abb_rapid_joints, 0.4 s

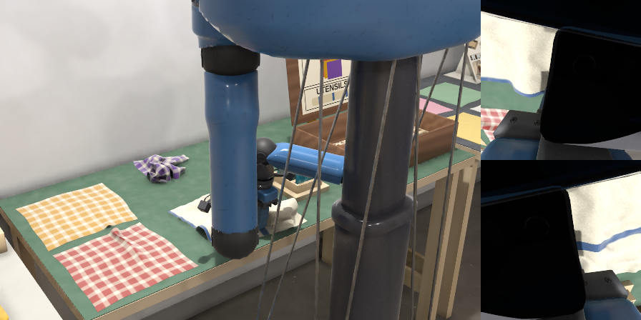R joints -42 -12 112 -4 -96 -51, 310 -30 825, 9 0 -100, 100 4 9, 20. L joints -33 -17 117 -3 -95 -56, 306 83 825, 9 0 -100, -100 -3 -9, 21. Torso joints 727. Base. Camera -818 840 1678, 74 -53 -42, -59 -81 -1
T_ROB_R: MoveAbsJ [-41.7,-11.8,111.9,-3.6,-96.4,-50.8], vmax, fine, tool0;
T_ROB_R: g_MoveTo 20.0;
T_ROB_L: MoveAbsJ [-32.9,-17.5,116.6,-2.9,-95.0,-55.7], vmax, fine, tool0;
T_ROB_L: g_MoveTo 21.2;
Set_torso [726.8];
Set_base [0.0,0.0,0.0];

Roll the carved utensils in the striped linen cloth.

T_ROB_R: MoveAbsJ [-39.0,-9.3,108.2,-1.5,-97.4,-53.2], vmax, fine, tool0;
T_ROB_R: g_MoveTo 14.3;
T_ROB_L: MoveAbsJ [-30.3,-14.5,113.0,-1.2,-96.7,-57.8], vmax, fine, tool0;
T_ROB_L: g_MoveTo 15.4;
Set_base [-0.3,0.1,0.0];
